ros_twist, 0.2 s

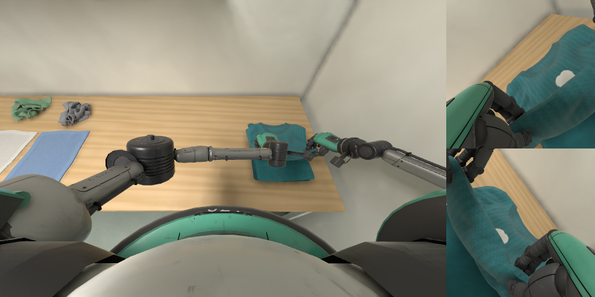R 407 -378 952, 11 0 -99, 90 44 10, 5, tips 19 34 124, 21 55 126, 4 54 125, -12 50 122, -27 50 109. L 411 -187 951, 11 -1 -99, -98 14 -11, 4, tips 14 -37 124, 21 -56 125, 4 -56 125, -13 -51 122, -28 -52 109. Base. Head 0 57. Camera 70 0 1500, 54 0 -84, 0 -100 0

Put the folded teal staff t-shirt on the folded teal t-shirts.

right_twist: {linear: {x: -0.037, y: -0.003, z: -0.034}, angular: {x: 0.00, y: -0.11, z: 0.00}}
right_gripper: {position: 0.000}
right_thumb: {thumb_x: 0.000, thumb_y: 0.000, thumb_z: 0.000}
right_index: {index_x: 0.000, index_y: 0.000, index_z: 0.000}
right_middle: {middle_x: 0.000, middle_y: 0.000, middle_z: 0.000}
right_ring: {ring_x: 0.000, ring_y: 0.000, ring_z: 0.000}
right_little: {little_x: 0.000, little_y: 0.000, little_z: 0.000}
left_twist: {linear: {x: -0.031, y: 0.000, z: -0.038}, angular: {x: 0.00, y: -0.11, z: 0.00}}
left_gripper: {position: 0.000}
left_thumb: {thumb_x: 0.000, thumb_y: 0.000, thumb_z: 0.000}
left_index: {index_x: 0.000, index_y: 0.000, index_z: 0.000}
left_middle: {middle_x: 0.000, middle_y: 0.000, middle_z: 0.000}
left_ring: {ring_x: 0.000, ring_y: 0.000, ring_z: 0.000}
left_little: {little_x: 0.000, little_y: 0.000, little_z: 0.000}
cmd_vel: {linear: {x: 0.000, y: 0.000}, angular: {z: 0.00}}
head: {pan: 0.00, tilt: 0.00}
